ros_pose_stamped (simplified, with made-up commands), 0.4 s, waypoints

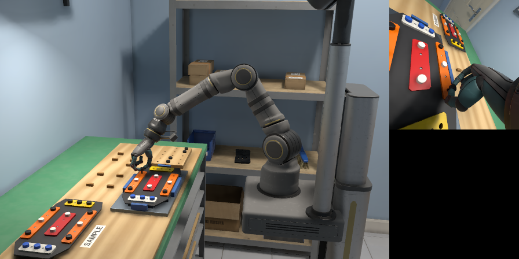R 542 31 53, 0 0 -100, 71 70 0, 4, tips 14 27 90, 15 51 92, 5 37 53. Base. Camera 155 1283 608, 15 -94 -30, -99 -16 1
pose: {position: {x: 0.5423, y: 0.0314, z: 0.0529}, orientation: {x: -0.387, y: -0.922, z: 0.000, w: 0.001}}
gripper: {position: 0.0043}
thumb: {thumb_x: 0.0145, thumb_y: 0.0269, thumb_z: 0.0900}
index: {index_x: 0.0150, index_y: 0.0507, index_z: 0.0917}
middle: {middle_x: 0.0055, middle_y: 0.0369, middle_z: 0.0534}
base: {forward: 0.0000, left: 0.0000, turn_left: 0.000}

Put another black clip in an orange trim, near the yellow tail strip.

pose: {position: {x: 0.5424, y: 0.0308, z: 0.0426}, orientation: {x: -0.388, y: -0.922, z: 0.000, w: 0.000}}
gripper: {position: 0.0000}
thumb: {thumb_x: 0.0148, thumb_y: 0.0345, thumb_z: 0.0868}
index: {index_x: 0.0162, index_y: 0.0435, index_z: 0.0882}
middle: {middle_x: 0.0055, middle_y: 0.0369, middle_z: 0.0533}
base: {forward: 0.0000, left: -0.0001, turn_left: 0.000}
